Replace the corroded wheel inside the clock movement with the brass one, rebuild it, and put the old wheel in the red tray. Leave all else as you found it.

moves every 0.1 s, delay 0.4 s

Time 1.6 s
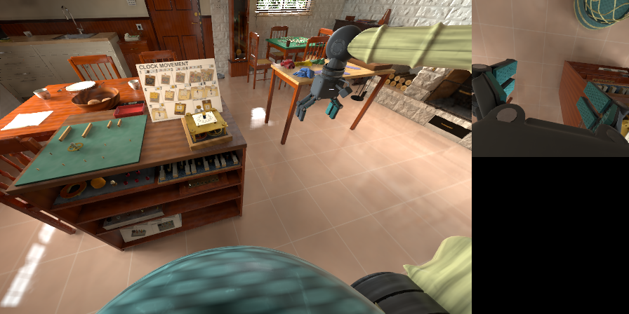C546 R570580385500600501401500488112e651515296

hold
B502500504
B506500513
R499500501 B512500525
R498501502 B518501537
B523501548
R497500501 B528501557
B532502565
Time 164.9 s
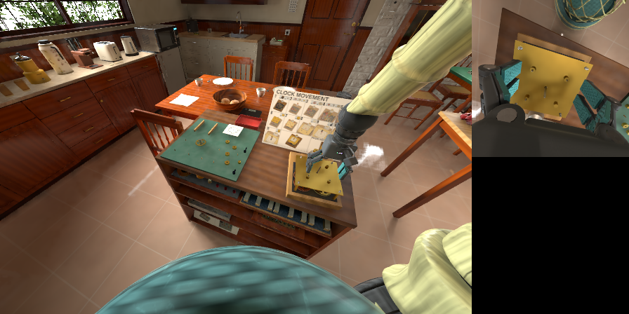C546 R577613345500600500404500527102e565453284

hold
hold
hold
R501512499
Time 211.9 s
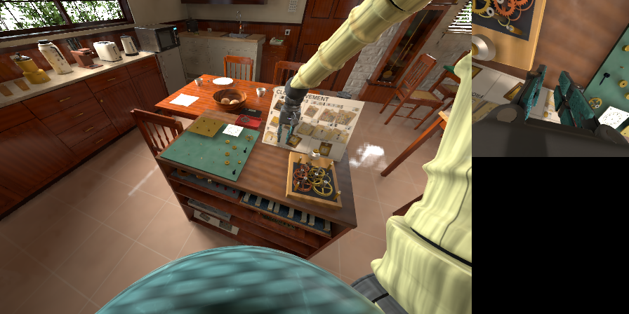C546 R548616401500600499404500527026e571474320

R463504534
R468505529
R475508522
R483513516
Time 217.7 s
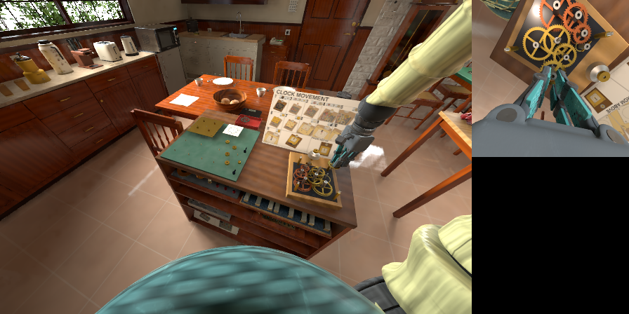C546 R597615357500600500496500600012e574458293

hold
hold
R499500500
R498501500
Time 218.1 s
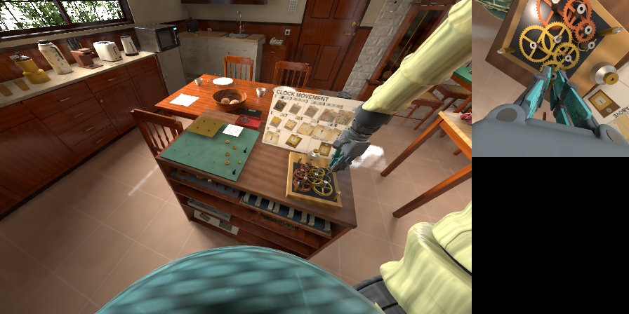C546 R598618357500600500498500600012e575460296

R498503500
R499505500
R500505500
R500505500
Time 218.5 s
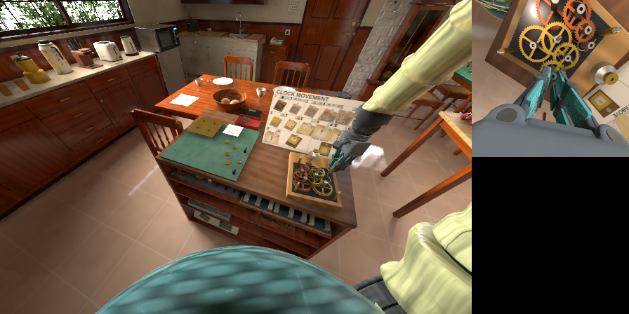C546 R597619357500600500498500600012e575460296

R499505500
R499505500
R499505500
R500504500
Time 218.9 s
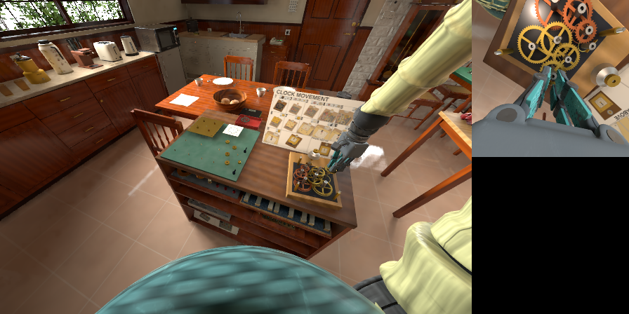C546 R597620357500600500498500600012e575461298

R500504500
R499505500
R499505500
R500505500
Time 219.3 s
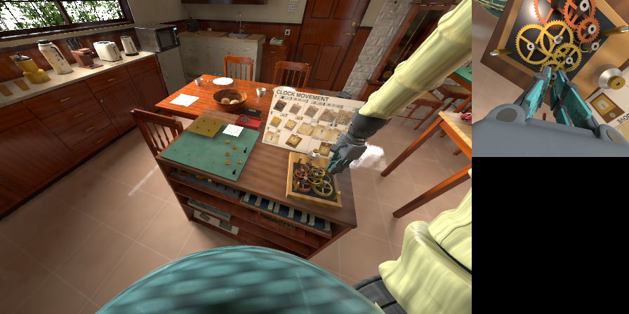C546 R597623357500600500498500600012e576462300

R500505500
R499505500
R499505500
R499505500e504503503
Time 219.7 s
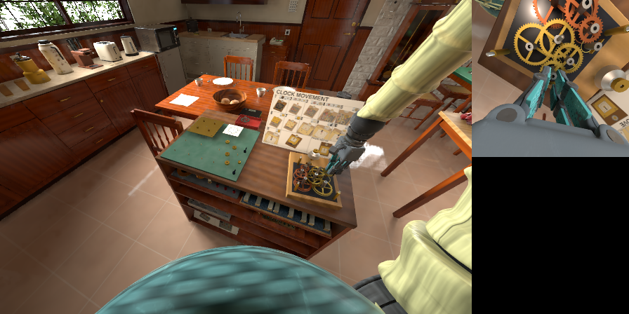C546 R597625357500600500498500600012e576463302

R500505500e504503502
R500504500e503503503
R499503500e502502503
R499502500e501501502
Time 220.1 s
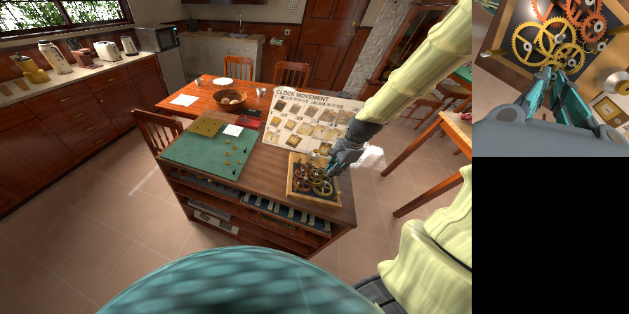C546 R597628357500600500498500600012e577465304

Re500501501
hold
hold
R500500500
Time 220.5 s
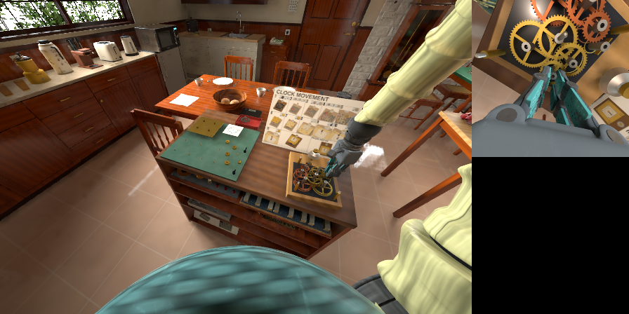C546 R597630357500600500498500600012e578466305

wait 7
R500500500500500500514
hold
hold
hold
hold
hold
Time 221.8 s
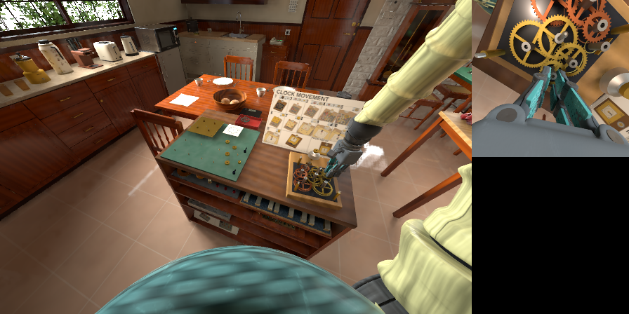C546 R597629357499600500498500600012e578466305

hold
hold
hold
hold
R499497500
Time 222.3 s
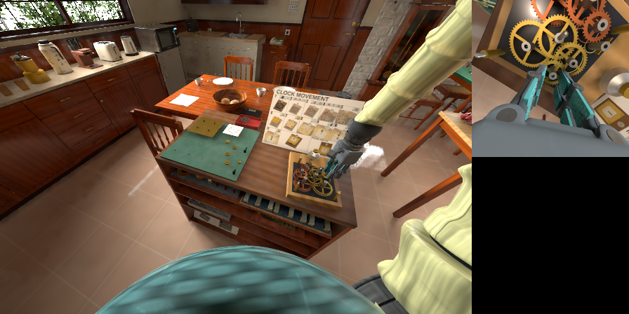C546 R597629357499600500498500600026e578466305

R499489500
R499477499500499499500
R499463499500496499500
R497455501500493500500
R492460505500493500500
R484473511500493500540
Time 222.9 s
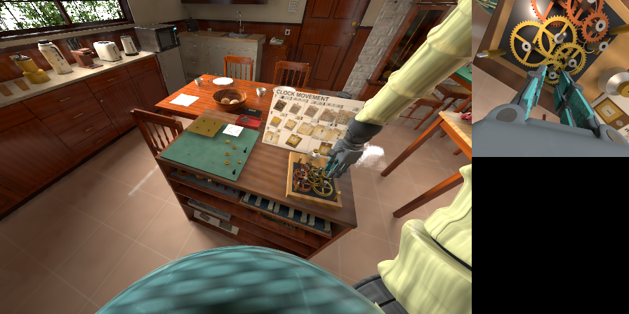C546 R597628357500600500498500600026e578464303

R470488520499492500540e489498500
R460499525499492500540e487503513
R456504527500492501540e483505519
R455504528500491501533e482506520
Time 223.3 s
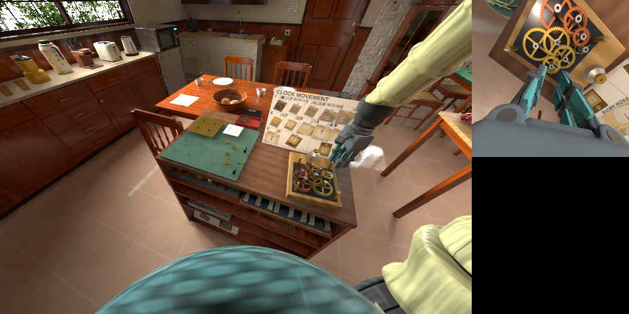C546 R596611358500600501490499599026e572457291

R454503528500491501500e482507519
R454504528501491501500e482508519
R454504528501491500500e482509520
R454504529500491500500e482510520
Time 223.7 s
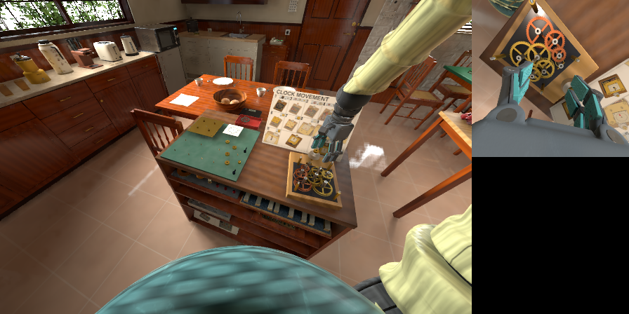C546 R580608367500600500478500598080e565457294

R454504529500491501500e482511520
R454504528501491501500e482511520
R454504528501490501500e482512520
R454504528501490501500e481514520
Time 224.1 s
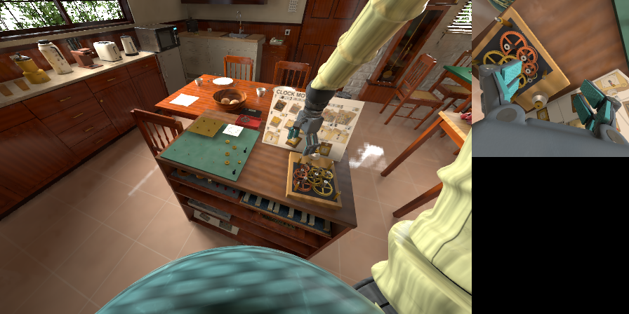C546 R560610380501600500465501594102e556460302

R454504529500491501500e481515520
R454504528500492501500e481515520
R454504528501491501500e481516520
R454504528501491501500e481517519
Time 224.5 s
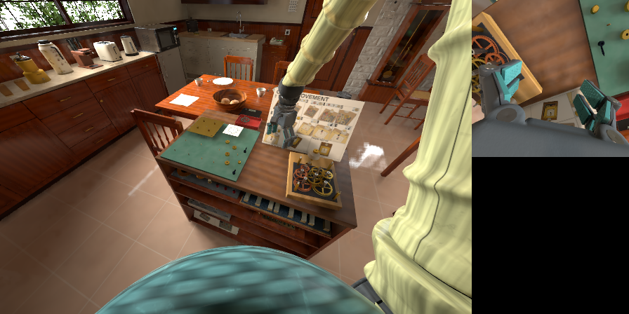C546 R540611392501600500452501588102e546465311

R454504529501491500500e481519519
R455504529501491500500e480520519
R455504528500491501500
R455504528500491501500
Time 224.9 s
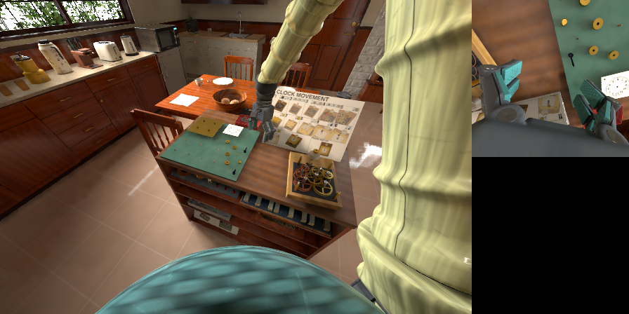C546 R520613404500600499440501580102e537472320

R454504528501491501500
R454504528501491501500
R454504528501491500500
R455504529501491500500
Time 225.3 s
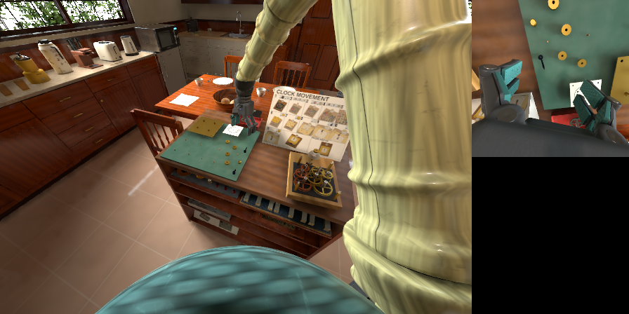C546 R500615416501600499430501571102e528481328

R454505529501491501500
R455505529501491501500
R455504528501491501500
R456504527501491500500
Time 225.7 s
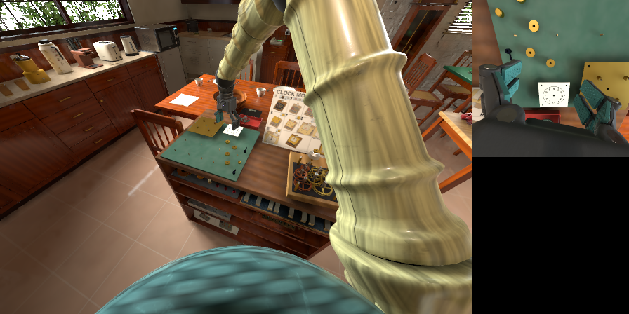C546 R480616428501600499421501561102e518492336

R460504525501492500500
R467505521501494501500
R476509516501495501500
R483514511501495500500
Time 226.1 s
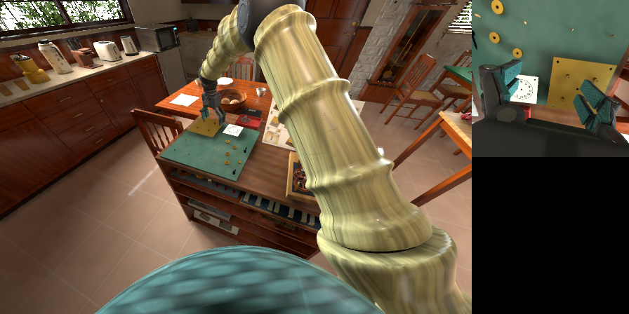C546 R459618440500600499413501549102e508508344

R490519506501496500500
R496520503
R500512501
hold
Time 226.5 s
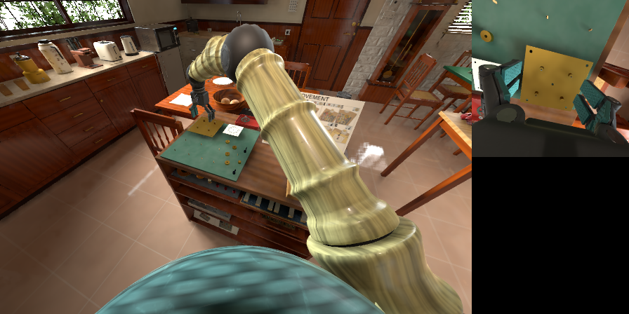C546 R445620449500600499408500540102e500525350

R500499499500499500500
hold
hold
R501512500
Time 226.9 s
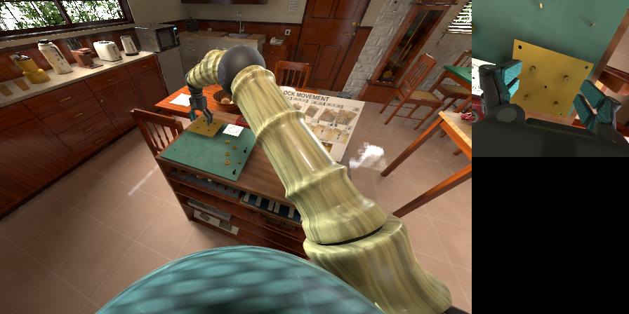C546 R442628451500600500407500537102e497532352

R501523500
R500526500
R500520500
R500513499
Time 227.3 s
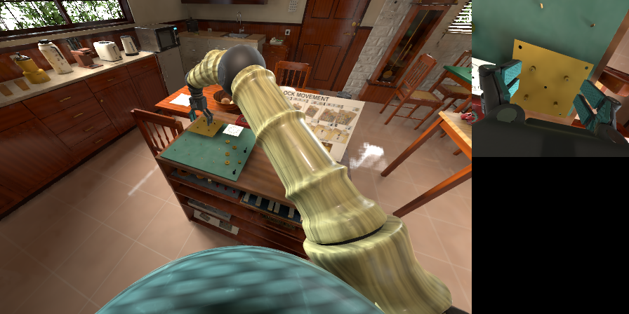C546 R442628451500600500407500536102e498532352

R500509499
hold
hold
R500499499500500500468
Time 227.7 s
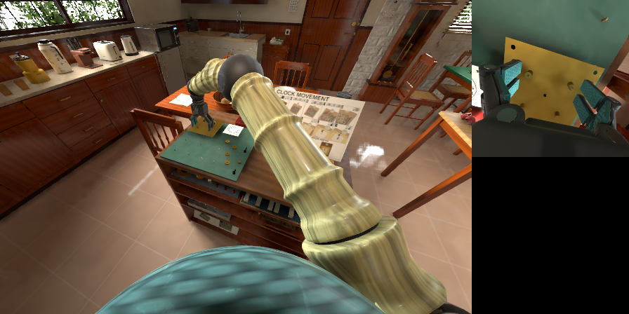C546 R442637451500600500407501536102e497537353

hold
hold
R500501500
hold
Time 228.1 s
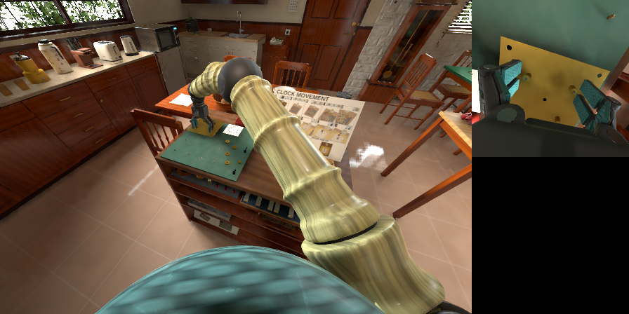C546 R442640451500600500407500536102e497538354

hold
R500491500501500500500
R501481499502500499500e504483495
R505474497503500499500
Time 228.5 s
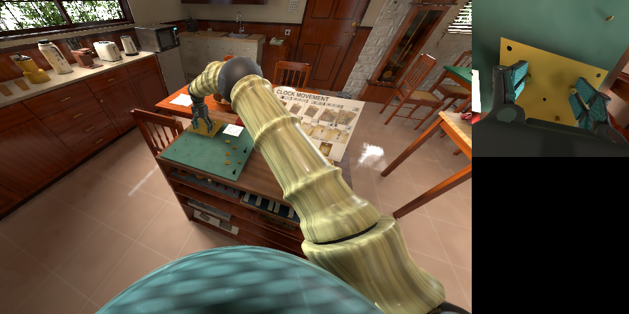C546 R442640451500600500407500536086e497538354

R510472492
R516479488
R521486484
R527490478
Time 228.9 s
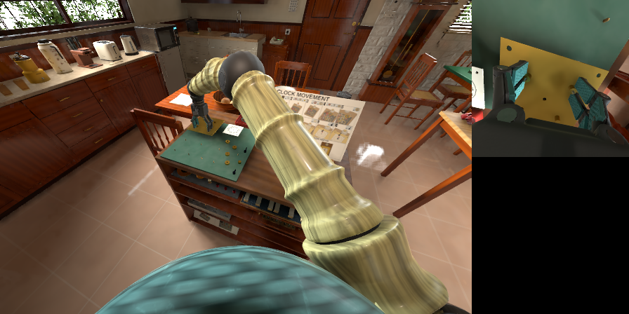C546 R442636450501600501407500536085e498535353

R532488474
R537487470501499499500
R540487468
R541487467500499500500
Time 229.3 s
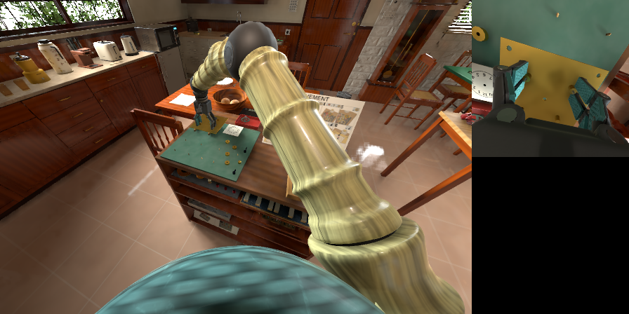C546 R450630445500600502407500536085e502522349

R541487466
R541488467500499499500
R541488467
R541488467500499499500
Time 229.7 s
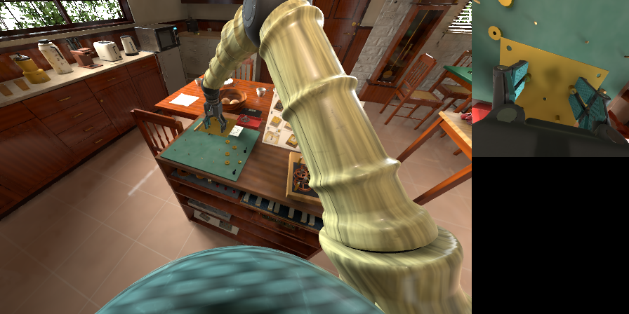C546 R467626432500600503406499535085e512504343

R542488467e528472479
R542488467e528474479
R541488467501499499500
R540488466
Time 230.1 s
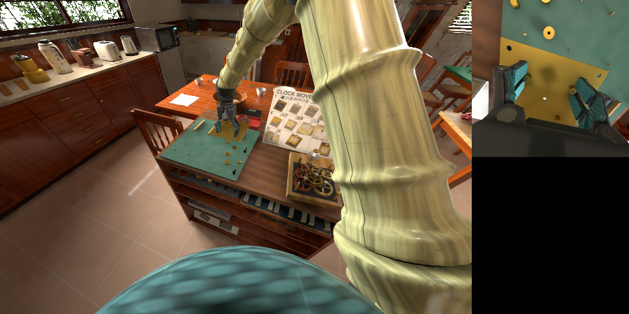C546 R485622418500600502406499534085e523489335

R541488466500499499500
R541488467
R541489468
R541489467501499499500
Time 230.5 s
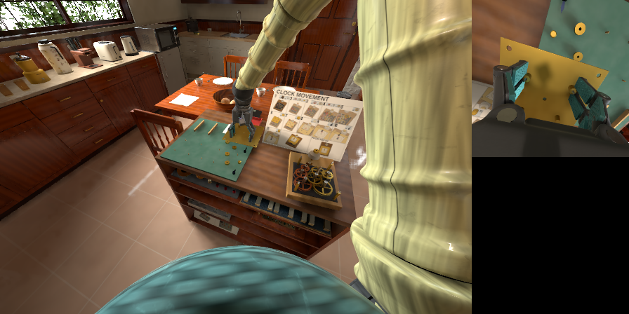C546 R503618403500600502405499532085e536477326

R541488467
R541488467e529485472
R541489468500499499500e530486472
R541489468e527487470
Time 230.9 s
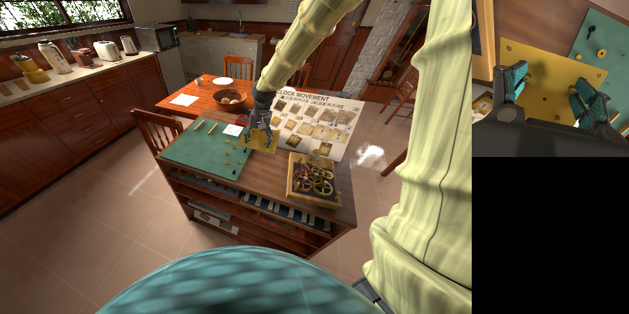C546 R521615389500600502405499531085e548468315

R541490467e525489468
R541490467e525490467
R541491468500499499500e523491468
R539492470e521492469
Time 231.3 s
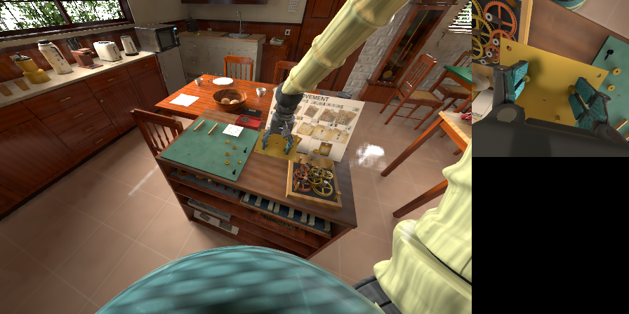C546 R539611375500600502404499529085e562461303

R535493472501499499500
R531493475
R528493478e507495476
R524495482500500499500e480491485
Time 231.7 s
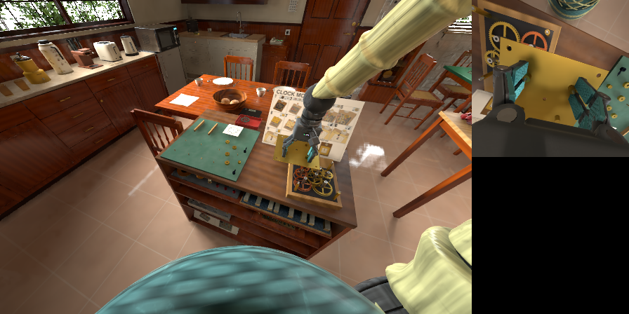C546 R557608361500600502404499529085e574457289

R520496486e462490492
R514500489e472494498
R511504490e490500501
R509511494e498503508
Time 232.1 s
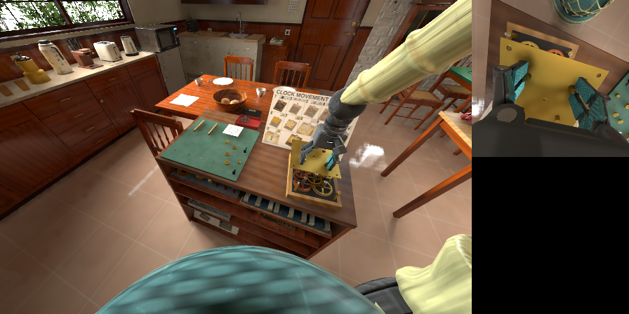C546 R570607350500600502404499528085e582455278

R505514497
R500508499502499499500
R499500499
hold
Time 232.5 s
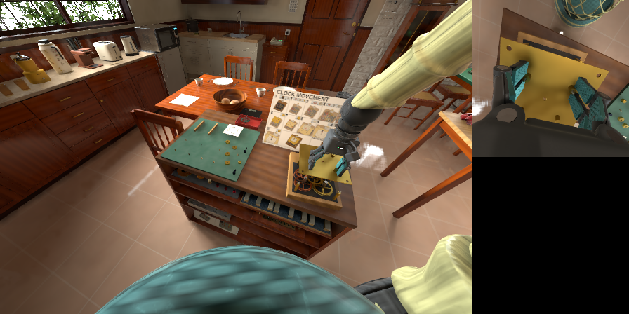C546 R577609346500600501404500528085e574452277

hold
hold
R499499501
R499499500
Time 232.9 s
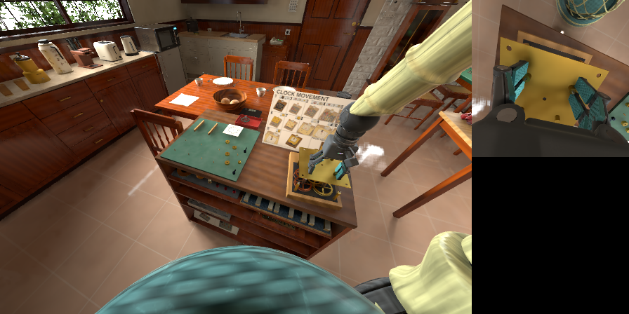C546 R577613345501600502404500527085e574453280

R499500500
R499502500
R499503500
R500502500
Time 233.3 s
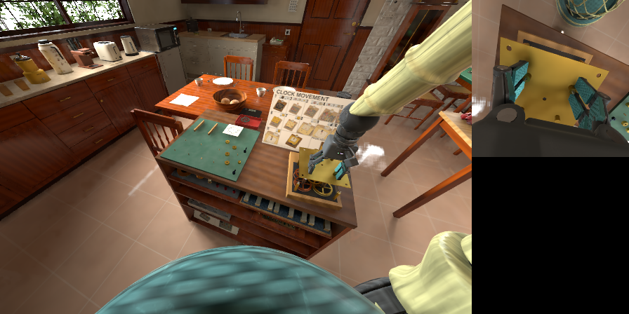C546 R577613345501600502404500527085e574454281

R500502500
R500503500
R500503500
R499502500
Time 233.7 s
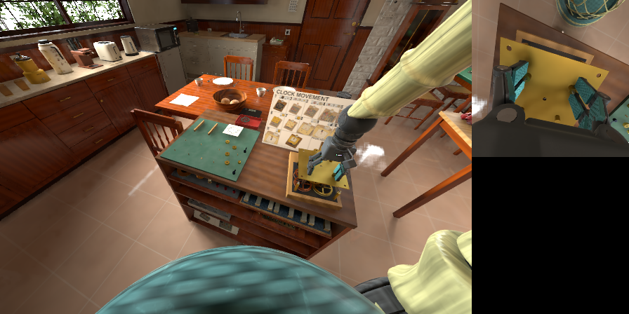C546 R577615345501600502404500527085e574454283

R499502500
R500502500
R500503500
R500503500
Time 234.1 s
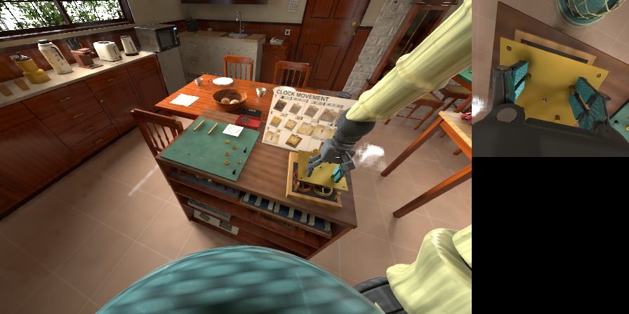C546 R577618345501600502404500527085e574455285

R499502500
R499502500
R499502500
R500502500
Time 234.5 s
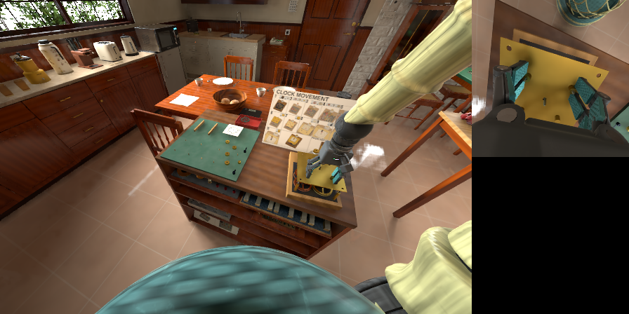C546 R577620345501600502404500527085e574456288

R500503500
R500503500501500500500
R500505500
R500503500
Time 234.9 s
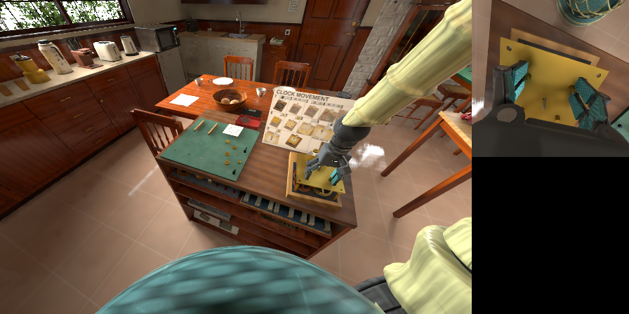C546 R577623345501600502404500527085e574457290

R500502500
R500502500
R500502500
R500502500
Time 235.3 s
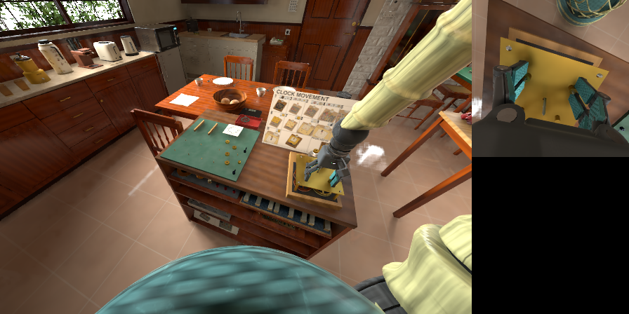C546 R577625345500600502404500527085e574458293

hold
R500498500
hold
hold
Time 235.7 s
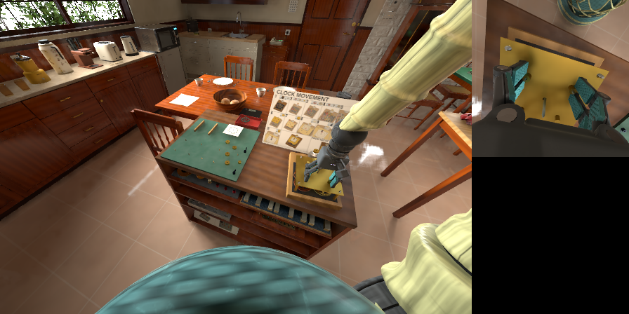C546 R577626346501600503404500527085e574459295

hold
hold
hold
R500500500500500501517
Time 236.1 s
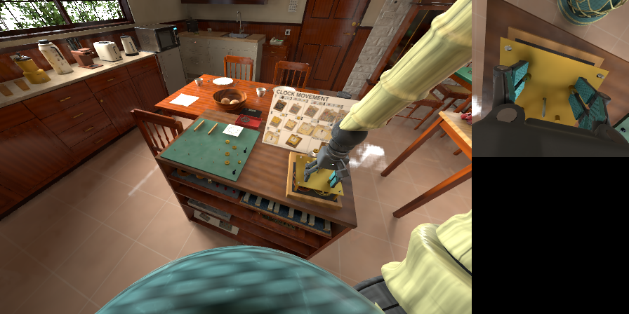C546 R577626345501600502404500527085e573459294

hold
hold
hold
hold
R499500500
